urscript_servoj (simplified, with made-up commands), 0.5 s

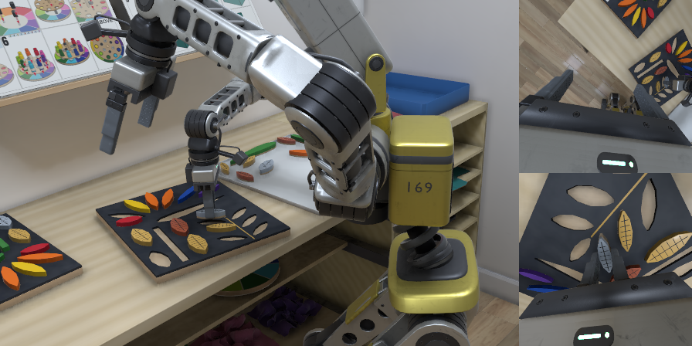R joints 97 31 -97 109 -85 85 -113, 395 -80 54, 0 0 -100, -19 98 0, 21. L joints 7 131 30 100 -49 89 -156, 365 319 386, 40 -2 -91, -5 -100 0, 110. Torso joints 283. Base. Camera -46 1120 668, 24 -89 -38, -97 -23 -7
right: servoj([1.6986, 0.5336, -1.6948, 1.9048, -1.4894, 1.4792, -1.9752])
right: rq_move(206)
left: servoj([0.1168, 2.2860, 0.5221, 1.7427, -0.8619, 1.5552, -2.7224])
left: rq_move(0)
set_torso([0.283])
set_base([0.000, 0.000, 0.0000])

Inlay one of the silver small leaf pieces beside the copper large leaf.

right: servoj([1.6783, 0.5312, -1.7063, 1.8980, -1.5050, 1.4666, -1.9783])
right: rq_move(227)
